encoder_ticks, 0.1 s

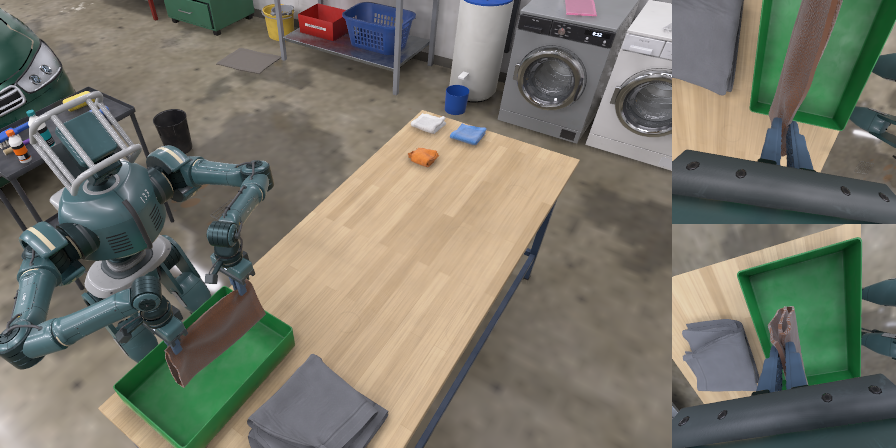R joints 98 39 -80 93 -85 103 -36, 490 -184 299, 4 0 -100, -100 -1 -4, 7. L joints 101 17 -84 81 97 -100 -25, 493 40 298, 3 0 -100, -100 0 -3, 8. Torso joints 414. Base. Camera 1247 -454 1350, -45 56 -69, 80 60 -4
3164,2495,1138,3102,1084,3225,1639,7,3192,2239,1097,2968,3153,909,1768,8,414,0,0,2048

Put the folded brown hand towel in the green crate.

3164,2495,1137,3085,1081,3226,1620,4,3192,2223,1096,2944,3150,909,1760,5,414,0,0,2048
